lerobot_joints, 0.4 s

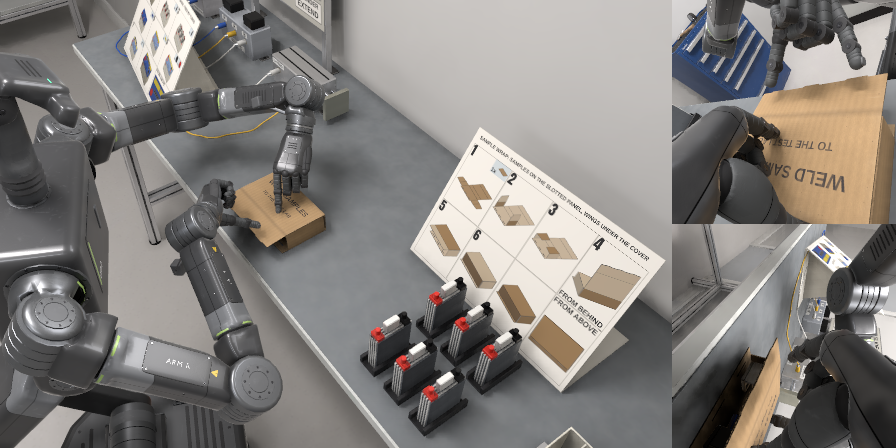R joints 60 14 -74 128 29 -62 -29, 344 151 75, 76 35 -56, -41 91 0, 72, tips 16 -12 123, 16 105 124, 6 44 74, -10 40 66, -22 39 59. L joints 66 42 -48 82 111 -101 -76, 452 199 53, -5 -11 -99, 45 89 -12, 72, tips 15 12 123, 16 -106 124, 6 -43 74, -10 -40 66, -21 -40 59. Torso joints 273. Base. Camera 324 -851 1055, 15 67 -72, 97 -23 0
{"right_j1.pos": 60.2, "right_j2.pos": 14.0, "right_j3.pos": -73.9, "right_j4.pos": 128.0, "right_j5.pos": 29.0, "right_j6.pos": -62.3, "right_j7.pos": -28.8, "right_grip.pos": 75, "right_thumb_x.pos": 15.6, "right_thumb_y.pos": -12.2, "right_thumb_z.pos": 123.0, "right_index_x.pos": 15.6, "right_index_y.pos": 105.3, "right_index_z.pos": 123.8, "right_middle_x.pos": 6.4, "right_middle_y.pos": 43.6, "right_middle_z.pos": 74.0, "right_ring_x.pos": -9.9, "right_ring_y.pos": 40.2, "right_ring_z.pos": 65.9, "right_little_x.pos": -21.6, "right_little_y.pos": 38.9, "right_little_z.pos": 59.5, "left_j1.pos": 66.2, "left_j2.pos": 41.6, "left_j3.pos": -48.3, "left_j4.pos": 82.1, "left_j5.pos": 110.6, "left_j6.pos": -101.5, "left_j7.pos": -75.6, "left_grip.pos": 75, "left_thumb_x.pos": 15.3, "left_thumb_y.pos": 12.4, "left_thumb_z.pos": 123.0, "left_index_x.pos": 15.7, "left_index_y.pos": -105.5, "left_index_z.pos": 123.7, "left_middle_x.pos": 6.4, "left_middle_y.pos": -43.4, "left_middle_z.pos": 74.3, "left_ring_x.pos": -9.7, "left_ring_y.pos": -40.4, "left_ring_z.pos": 66.1, "left_little_x.pos": -20.9, "left_little_y.pos": -39.6, "left_little_z.pos": 59.1, "t1.pos": 272.6, "forward.pos": 0.0, "left.pos": 0.0, "turn_left.pos": 0.0}

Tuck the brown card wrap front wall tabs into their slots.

{"right_j1.pos": 60.2, "right_j2.pos": 14.0, "right_j3.pos": -73.9, "right_j4.pos": 128.0, "right_j5.pos": 29.1, "right_j6.pos": -62.3, "right_j7.pos": -28.8, "right_grip.pos": 75, "right_thumb_x.pos": 15.9, "right_thumb_y.pos": -11.8, "right_thumb_z.pos": 123.2, "right_index_x.pos": 15.5, "right_index_y.pos": 105.4, "right_index_z.pos": 124.3, "right_middle_x.pos": 6.4, "right_middle_y.pos": 43.7, "right_middle_z.pos": 74.1, "right_ring_x.pos": -9.9, "right_ring_y.pos": 40.2, "right_ring_z.pos": 66.1, "right_little_x.pos": -21.4, "right_little_y.pos": 39.0, "right_little_z.pos": 59.2, "left_j1.pos": 66.2, "left_j2.pos": 41.7, "left_j3.pos": -48.8, "left_j4.pos": 82.2, "left_j5.pos": 109.6, "left_j6.pos": -101.4, "left_j7.pos": -75.7, "left_grip.pos": 71, "left_thumb_x.pos": 15.7, "left_thumb_y.pos": 11.6, "left_thumb_z.pos": 123.5, "left_index_x.pos": 16.1, "left_index_y.pos": -98.9, "left_index_z.pos": 126.1, "left_middle_x.pos": 6.4, "left_middle_y.pos": -43.4, "left_middle_z.pos": 73.9, "left_ring_x.pos": -9.7, "left_ring_y.pos": -40.4, "left_ring_z.pos": 65.9, "left_little_x.pos": -20.7, "left_little_y.pos": -39.6, "left_little_z.pos": 59.1, "t1.pos": 272.3, "forward.pos": 0.0, "left.pos": 0.0, "turn_left.pos": 0.0}
